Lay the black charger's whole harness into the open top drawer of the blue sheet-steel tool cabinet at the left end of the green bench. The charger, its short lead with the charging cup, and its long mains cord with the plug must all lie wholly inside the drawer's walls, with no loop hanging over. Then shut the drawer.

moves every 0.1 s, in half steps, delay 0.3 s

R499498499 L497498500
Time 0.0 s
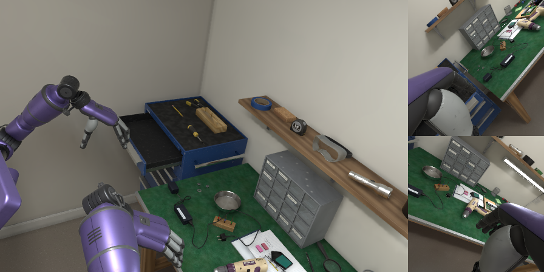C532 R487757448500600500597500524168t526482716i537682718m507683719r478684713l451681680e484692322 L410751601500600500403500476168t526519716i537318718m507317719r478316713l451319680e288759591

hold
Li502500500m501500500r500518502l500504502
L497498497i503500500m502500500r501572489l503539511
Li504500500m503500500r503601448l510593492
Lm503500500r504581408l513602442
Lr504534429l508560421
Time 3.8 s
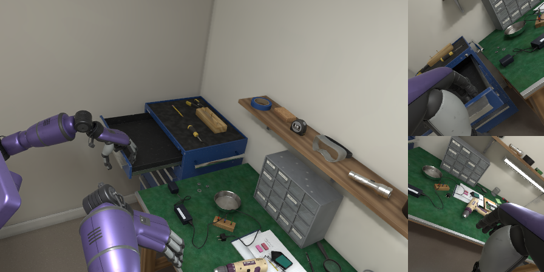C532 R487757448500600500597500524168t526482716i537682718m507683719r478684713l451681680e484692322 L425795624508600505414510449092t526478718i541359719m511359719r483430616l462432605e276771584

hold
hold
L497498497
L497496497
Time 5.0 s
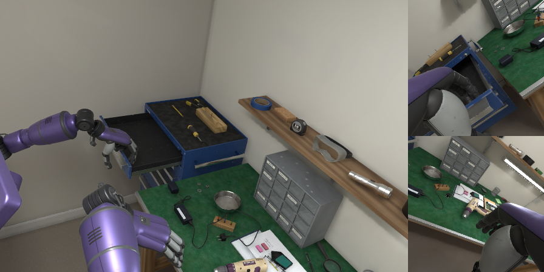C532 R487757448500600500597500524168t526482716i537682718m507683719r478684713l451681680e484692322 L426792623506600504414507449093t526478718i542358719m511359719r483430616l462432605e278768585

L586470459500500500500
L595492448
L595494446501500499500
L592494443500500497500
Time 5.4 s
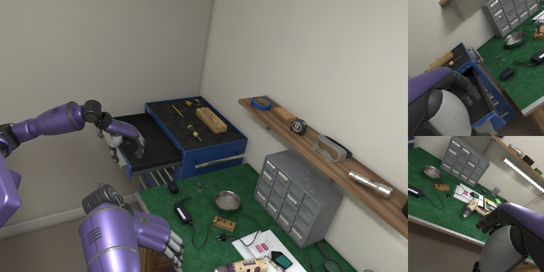C532 R487757448500600500597500524168t526481716i537682718m507683719r478684713l451681680e484692322 L438779618505600503414506450093t526478718i542358719m511358719r483430616l462432605e288755592

L592494443e593382511
L592498443500500494500e598390502
L593500439500500494500e606400496
L590498439500500494500
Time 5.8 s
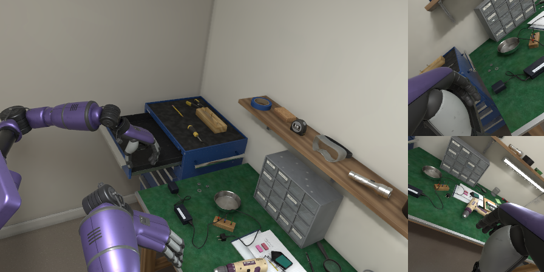C532 R487757448500600500597500524168t526482716i537682718m507683719r478684713l451681680e484692322 L457778608502600502414502449093t526478718i542358719m511358719r483430616l462432605e303730598

L589496435500500494500
L587500433500500494500
L589504435500500494500
L584516433e617454469
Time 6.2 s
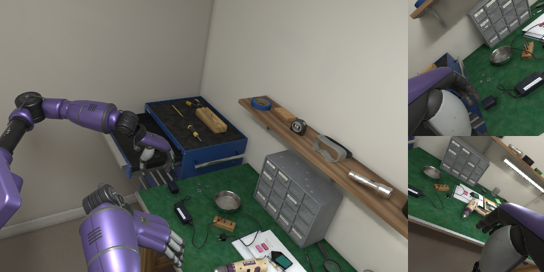C532 R487757448500600500597500524168t526482716i537682718m507683719r478684713l451681680e484692322 L479777594500600501414500449093t526478718i542358719m511358719r483430616l462432605e323709597

L579528434500500494500e615472469
L573544434e613486467
R497498500 L572552436e609494466
L564558442e603504466
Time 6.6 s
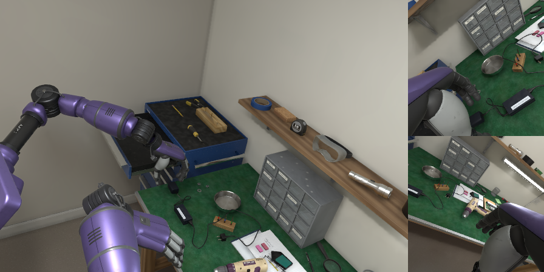C532 R487757448500600500597500524168t526482716i537682718m507683719r478684713l451681680e484692322 L498780580498600500414498449093t526478718i542358719m511358719r483430616l462432605e344694592

L555556445500500494500e595508467
L539546457e578516473
L527534470
L511518485
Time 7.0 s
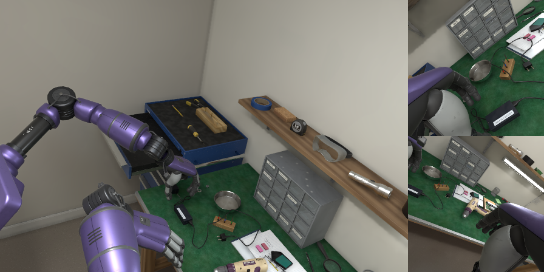C532 R487757448500600500597500524168t526482716i537682718m507683719r478684713l451681680e484692322 L512789569498600500414498449093t526478718i542358719m511358719r483430616l462432605e364690585

hold
L497498500
hold
L497502500t500496500i500504500m500504500
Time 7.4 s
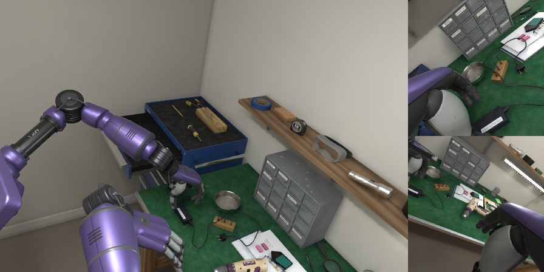C532 R487757448500600500597500524168t526482716i537682718m507683719r478684713l451681680e484692322 L519797562498600500414499448093t526478718i542358719m511358719r483430616l462432605e374691581

L497518497t500495500i500505500m500505500
L497534497499502499500t500495500i500505500m500505500
L499548499t500496500i500505500m500505500
L499552501t500496500i500505500m500505500
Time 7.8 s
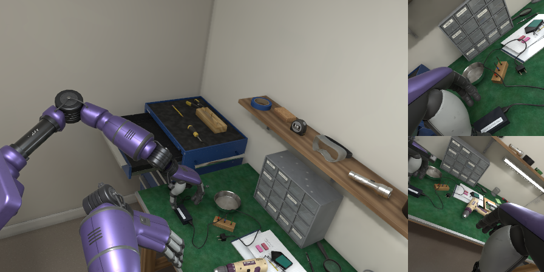C532 R487757448500600500597500524168t526482716i537682718m507683719r478684713l451681680e484692322 L520797562500600500414500449089t526476718i542361719m511360719r483430616l462432605e373691582

L497544500t500496500i500505500m500505500
L497534497t500496500i500505500m500505500
L497530497t500496500i500505500m500505500
L497528500501500499500t500496500i500505500m500505500
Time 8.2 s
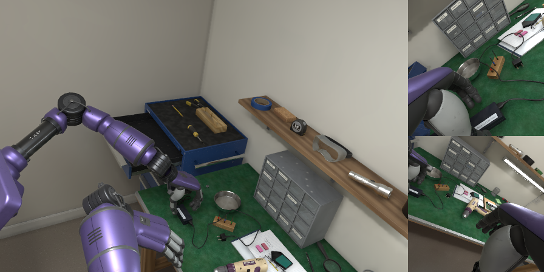C532 R487757448500600500597500524168t526482716i537682718m507683719r478684713l451681680e484692322 L520808562500600499414500450077t527470718i542367719m511367719r483430616l462432605e375695582

L497518500t499496500i500505500m500505500
Lt499496500i500505500m500505500
Lt500495500i500505500m500505500
Lt500495500i500505500m500505500
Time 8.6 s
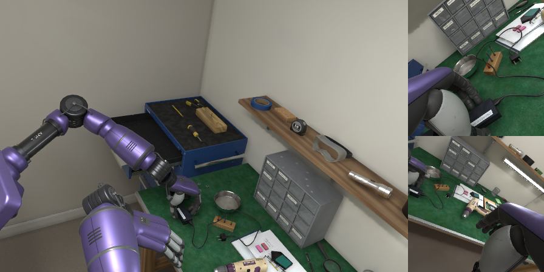C532 R487757448500600500597500524168t526482716i537682718m507683719r478684713l451681680e484692322 L520814562500600499414500449067t527466718i542373719m511373719r483430616l462432605e377697582

L497498500t500495500i500505500m500505500
Lt500495500i500505500m500505500
Lt500495500i500505500m500505500
Lt500499500i499500500m500501500
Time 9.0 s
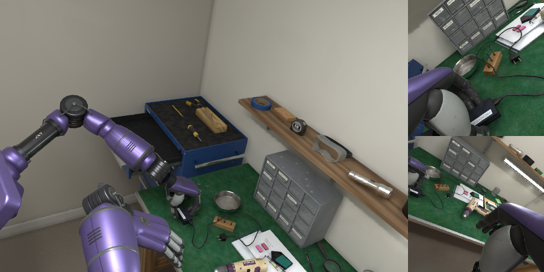C532 R487757448500600500597500524168t526482716i537682718m507683719r478684713l451681680e484692322 L520815562501600500414501450053t526460718i542380719m511380719r483430616l462432605e377697582

Lt501489498i499504499m500504498r500500497l501500498
Lt502478494i499509497m500509496r500500495l501499495
Lt502471492i499513496m500513495r500500495
Lr500500495l501499496
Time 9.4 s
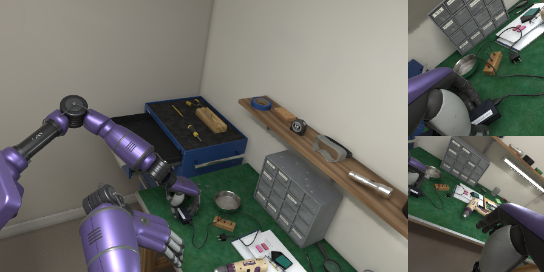C532 R487757448500600500597500524168t526482716i537682718m507683719r478684713l451681680e484692322 L520815562501600500414500450048t526458718i541383720m511383720r483430616l462432605e377697582

Lt502472493i498514497m499514495r500499495l501499496
Lr500499495l501499496
Lr500499495l501499496
Lr499499495l500499496
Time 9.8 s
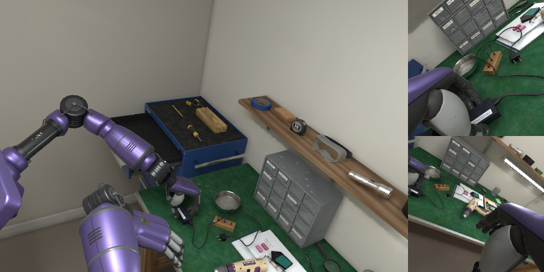C532 R487757448500600500597500524168t526482716i537682718m507683719r478684713l451681680e484692322 L520815562501600500414500450045t527455717i542384719m511384719r483430609l463430598e377697582

L497496500r499499495l500499496
L494496500r499499496l500499496
Lr500498497l500499497
hold
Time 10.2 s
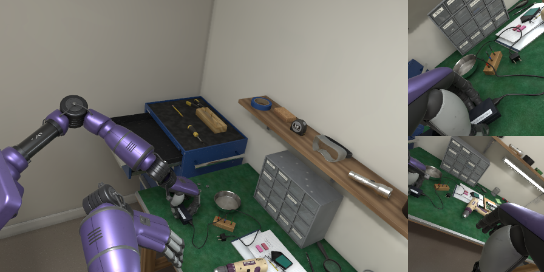C532 R487757448500600500597500524168t526482716i537682718m507683719r478684713l451681680e484692322 L520815562501600499414500450045t527455717i542384719m511384719r483429603l462429593e377697582

Lr499497498l500499499
hold
L500484500
L501464501501500499500
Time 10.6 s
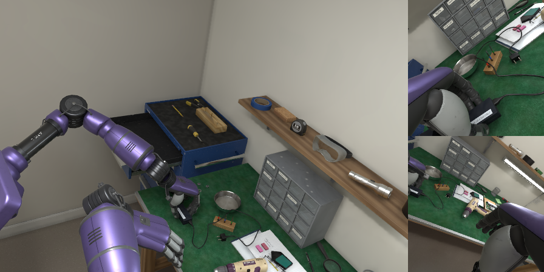C532 R487757448500600500597500524168t526482716i537682718m507683719r478684713l451681680e484692322 L519815562501600499414501450045t527455717i542384719m511384719r483427599l462427589e376697583

L501436501503500497500e514492491
L499412501503500497500
L499396501504500496500
L497390500504500496500
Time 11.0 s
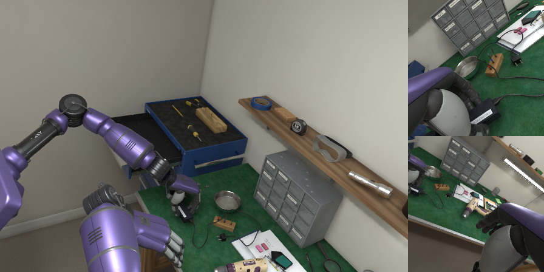C532 R487757448500600500597500524168t526482716i537682718m507683719r478684713l451681680e484692322 L520810562502600500414501450045t527455717i542384719m511384719r482425598l461427589e376696583

L494390500505500494500
L493390502505500494500e501476490
L492390503505498494500
L493390502505498494500
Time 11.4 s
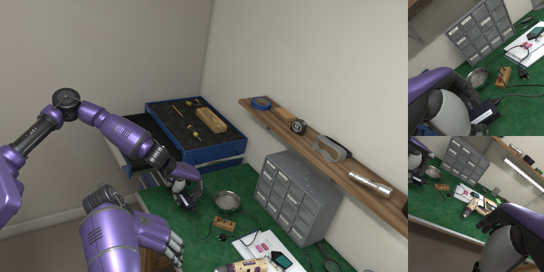C532 R487757448500600500597500524168t526482716i537682718m507683719r478684713l451681680e484692322 L520789563506600503414507450045t527455717i542384719m511384719r482425598l461427589e370690583

L492392509505500494500
L490396529505500494500
L487406550504500496500e493494499
L485416564504500496500
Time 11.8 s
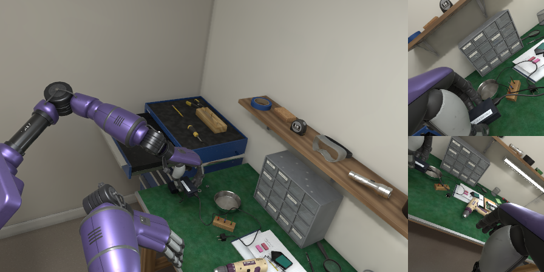C532 R487757448500600500597500524168t526482716i537682718m507683719r478684713l451681680e484692322 L520766564513599507415515449045t527455717i542384719m511384719r482425598l461427589e363684583

L485422573503500494500
L487420571504500493500
L483414566504500493500
L486408555505498491500
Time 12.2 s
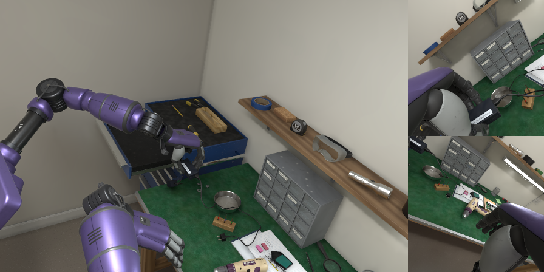C532 R487757448500600500597500524168t526482716i537682718m507683719r478684713l451681680e484692322 L518748575517598510416520450045t527455717i542384719m511384719r482425598l461427589e355681584

L488402546507498493500e511486491
L492398536507498493500e518486489
L494396524507498493500
L493392510508498491500
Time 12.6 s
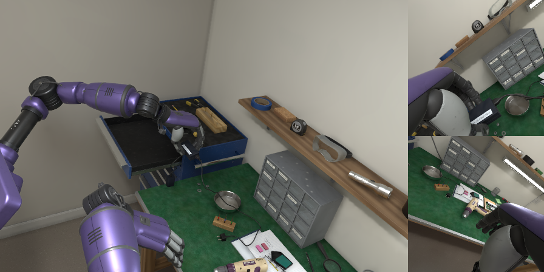C532 R487757448500600500597500524168t526482716i537682718m507683719r478684713l451681680e484692322 L516732588521597512416524451045t527455717i542384719m511384719r482425598l461427589e348681586

L494390500508500491500
L494388495507500490500
L494390497505498491500
L494392497507498493500e535466473
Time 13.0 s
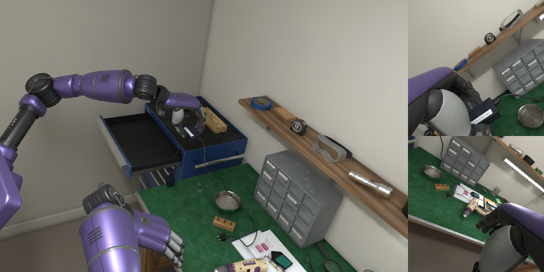C532 R487757448500600500597500524168t526482716i537682718m507683719r478684713l451681680e484692322 L515707594527595516418531452045t527455717i542384719m511384719r482425598l461427589e345677584

L496394496507500493500
L496400496505500491500
L494414497504500493500
L496436499505498494500
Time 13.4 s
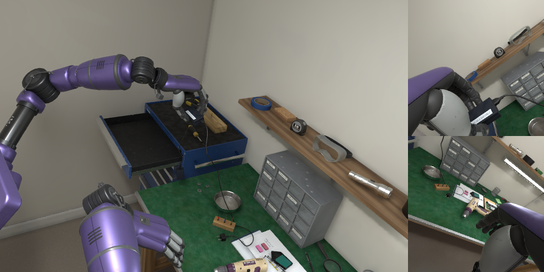C532 R487757448500600500597500524168t526482716i537682718m507683719r478684713l451681680e484692322 L515684594532593519420537453045t527455717i542384719m511384719r482425598l461427589e345670581

L499460499
Lt501472493r500499499
L496496499
hold
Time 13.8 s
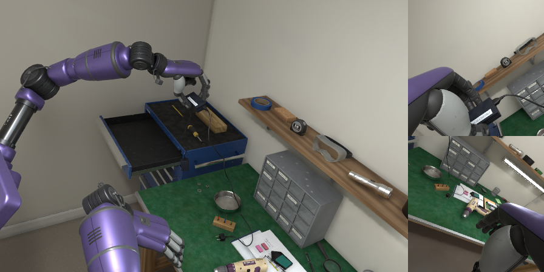C532 R487757448500600500597500524168t526482716i537682718m507683719r478684713l451681680e484692322 L515668594535591521422541454045t527455717i542384719m511384719r482425598l461427589e346664576

hold
hold
hold
hold
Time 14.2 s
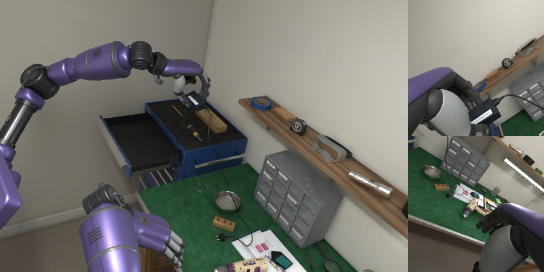C532 R487757448500600500597500524168t526482716i537682718m507683719r478684713l451681680e484692322 L515668594536591522422542453045t526455717i541384719m511384719r482425598l461427589e346663576

hold
hold
hold
hold
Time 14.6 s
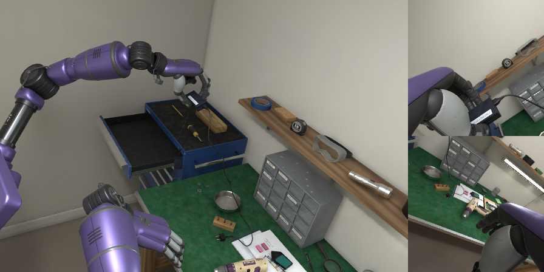C532 R487757448500600500597500524168t526482716i537682718m507683719r478684713l451681680e484692322 L515668594536591522422542453045t526455717i541384719m511384719r482425598l461427589e346663576

hold
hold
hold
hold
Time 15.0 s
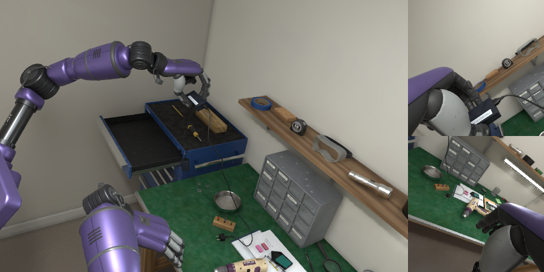C532 R487757448500600500597500524168t526482716i537682718m507683719r478684713l451681680e484692322 L515668594536591522422542453045t526455717i541384719m511384719r482425598l461427589e346663576

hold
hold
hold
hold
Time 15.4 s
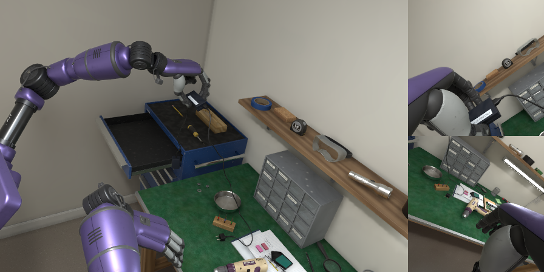C532 R487757448500600500597500524168t526482716i537682718m507683719r478684713l451681680e484692322 L515668594536591522422542453045t526455717i541384719m511384719r482425598l461427589e346663576

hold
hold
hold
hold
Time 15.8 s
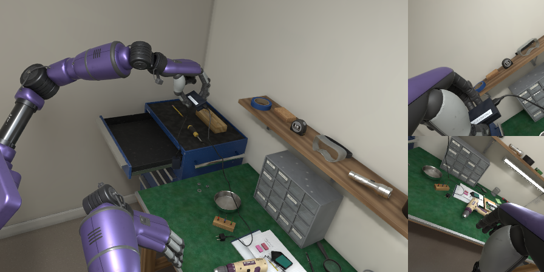C532 R487757448500600500597500524168t526482716i537682718m507683719r478684713l451681680e484692322 L515668594536591522422542453045t526455717i541384719m511384719r482425598l461427589e346663576

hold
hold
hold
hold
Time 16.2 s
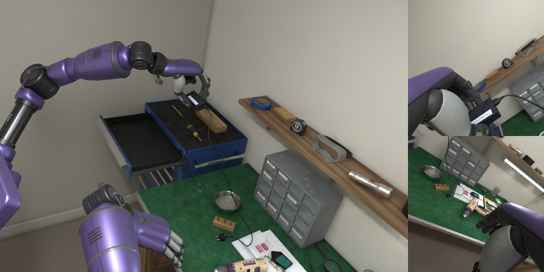C532 R487757448500600500597500524168t526482716i537682718m507683719r478684713l451681680e484692322 L515668594536591522422542453045t526455717i541384719m511384719r482425598l461427589e346663576

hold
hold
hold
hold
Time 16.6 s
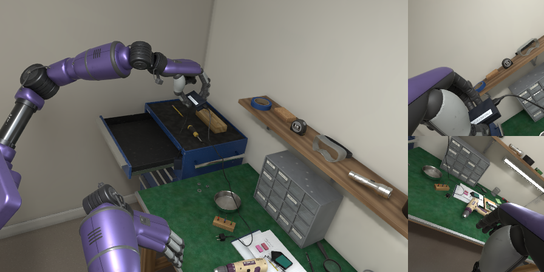C532 R487757448500600500597500524168t526482716i537682718m507683719r478684713l451681680e484692322 L515668594536591522422542453045t526455717i541384719m511384719r482425598l461427589e346663576

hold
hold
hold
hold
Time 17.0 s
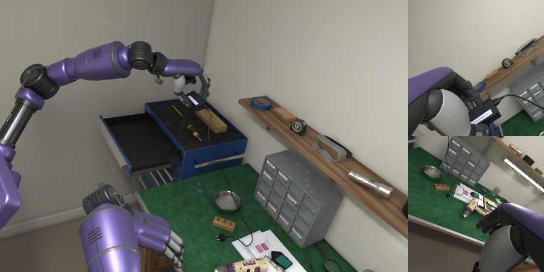C532 R487757448500600500597500524168t526482716i537682718m507683719r478684713l451681680e484692322 L515668594536591522422542453045t526455717i541384719m511384719r482425598l461427589e346663576

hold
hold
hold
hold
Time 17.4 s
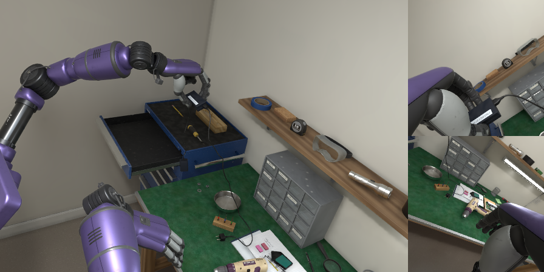C532 R487757448500600500597500524168t526482716i537682718m507683719r478684713l451681680e484692322 L515668594536591522422542453045t526455717i541384719m511384719r482425598l461427589e346663576

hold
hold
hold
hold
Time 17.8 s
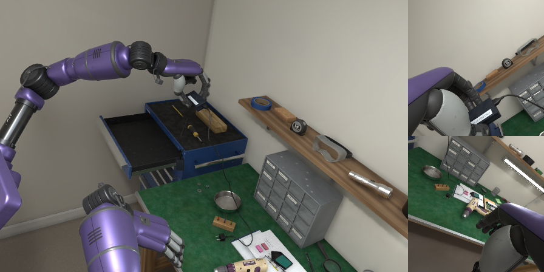C532 R487757448500600500597500524168t526482716i537682718m507683719r478684713l451681680e484692322 L515668594536591522422542453045t526455717i541384719m511384719r482425598l461427589e346663576

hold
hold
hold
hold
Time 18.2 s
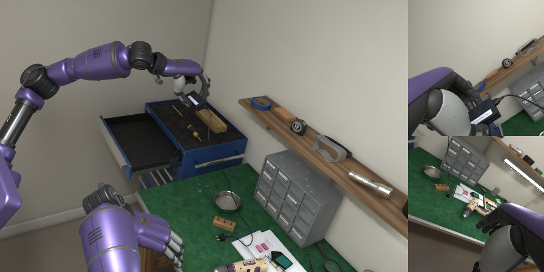C532 R487757448500600500597500524168t526482716i537682718m507683719r478684713l451681680e484692322 L515668594536591522422542453045t526455717i541384719m511384719r482425598l461427589e346663576

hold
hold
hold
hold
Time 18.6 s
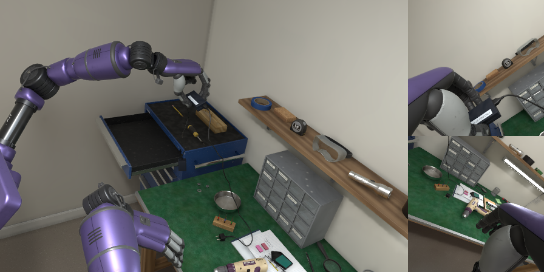C532 R487757448500600500597500524168t526482716i537682718m507683719r478684713l451681680e484692322 L515668594536591522422542453045t526455717i541384719m511384719r482425598l461427589e346663576

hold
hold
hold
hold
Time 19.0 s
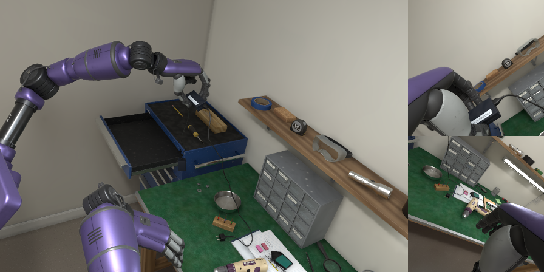C532 R487757448500600500597500524168t526482716i537682718m507683719r478684713l451681680e484692322 L515668594536591522422542453045t526455717i541384719m511384719r482425598l461427589e346663576

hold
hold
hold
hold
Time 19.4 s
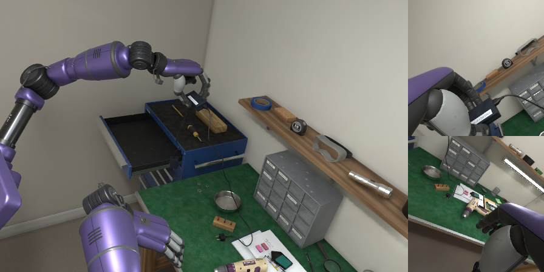C532 R487757448500600500597500524168t526482716i537682718m507683719r478684713l451681680e484692322 L515668594536591522422542453045t526455717i541384719m511384719r482425598l461427589e346663576

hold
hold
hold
Lt503473493
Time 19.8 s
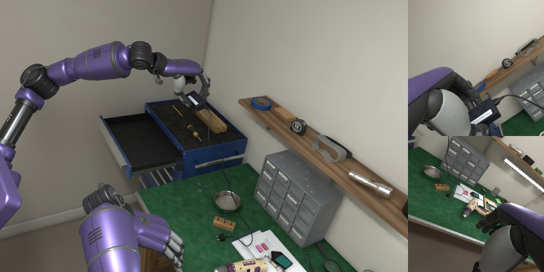C532 R487757448500600500597500524168t526482716i537682718m507683719r478684713l451681680e484692322 L515668594536591522422542453045t526455717i541384719m511384719r482425598l461427589e346663576

hold
hold
hold
hold
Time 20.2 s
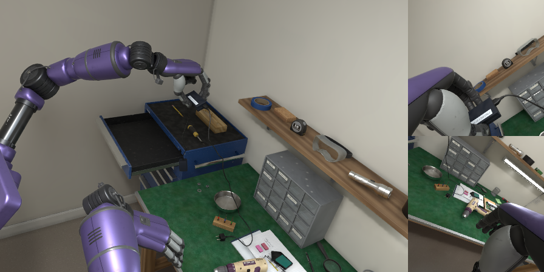C532 R487757448500600500597500524168t526482716i537682718m507683719r478684713l451681680e484692322 L515668594536591522422542453045t526455717i541384719m511384719r482425598l461427589e346663576

hold
hold
hold
hold
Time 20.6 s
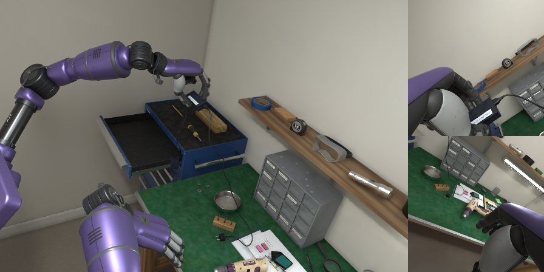C532 R487757448500600500597500524168t526482716i537682718m507683719r478684713l451681680e484692322 L515668594536591522422542453045t527455718i541384719m511384719r482425598l461427589e346663576

hold
hold
hold
hold
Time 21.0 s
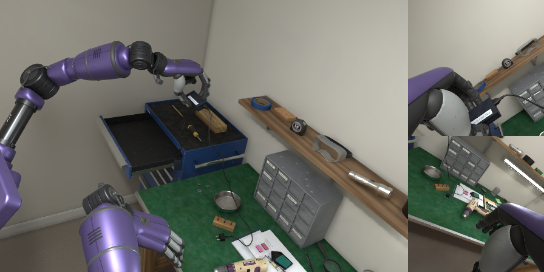C532 R487757448500600500597500524168t526482716i537682718m507683719r478684713l451681680e484692322 L515668594536591522422542453045t527455718i541384719m511384719r482425598l461427589e346663576

hold
hold
hold
hold
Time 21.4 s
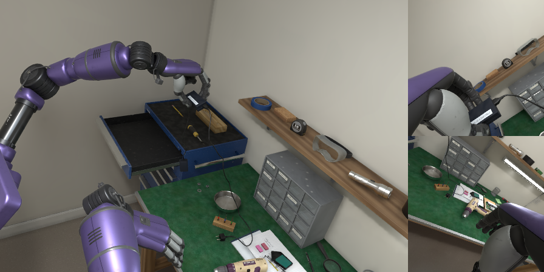C532 R487757448500600500597500524168t526482716i537682718m507683719r478684713l451681680e484692322 L515668594536591522422542453045t527455718i541384719m511384719r482425598l461427589e346663576

hold
hold
hold
L482496511
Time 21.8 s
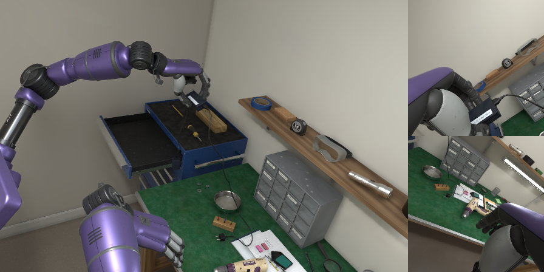C532 R487757448500600500597500524168t526482716i537682718m507683719r478684713l451681680e484692322 L515668594536591522422542453045t527455718i541384719m511384719r482425598l461427589e346663576

L467496521
L451496536
L441496544499502499500
L430498553t501473493m499513496e480536525
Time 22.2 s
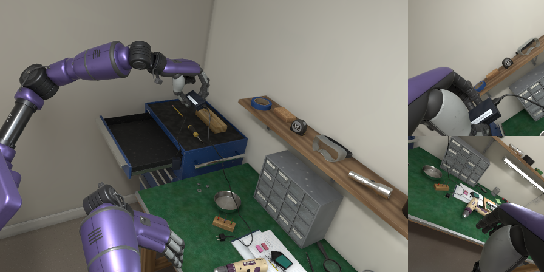C532 R487757448500600500597500524168t526482716i537682718m507683719r478684713l451681680e484692322 L514668595536591523422542453045t527455718i541384719m511384719r482425598l461427589e345663576

L422500562e479540527
L420502571
L422506578
L435514581
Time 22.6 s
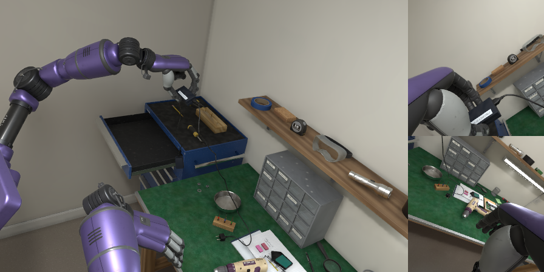C532 R487757448500600500597500524168t526482716i537682718m507683719r478684713l451681680e484692322 L503668604537590523423543454045t527455718i541384719m511384719r482425598l461427589e336670582

L450528585
L467554575
L476578559
L482592546e501554520
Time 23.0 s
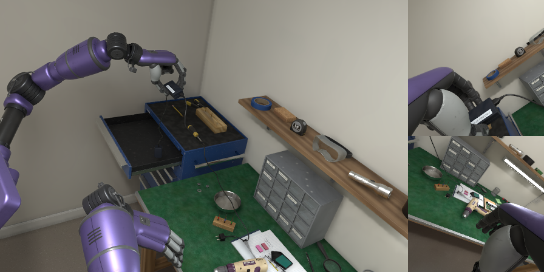C532 R487757448500600500597500524168t526482716i537682718m507683719r478684713l451681680e484692322 L487671622538590522422544454045t526455717i541384719m510384719r482425598l461427589e325681588

L484594542
L482592546
L480588549499500501500
L476586551
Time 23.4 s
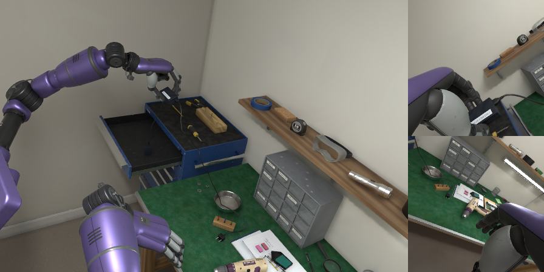C532 R487757448500600500597500524168t526482716i537682718m507683719r478684713l451681680e484692322 L482688635537590522422543454045t526455717i541384719m510384719r482425598l461427589e319693593

L473584554
L470586557497500503500
L470586557
L469582555497500503500
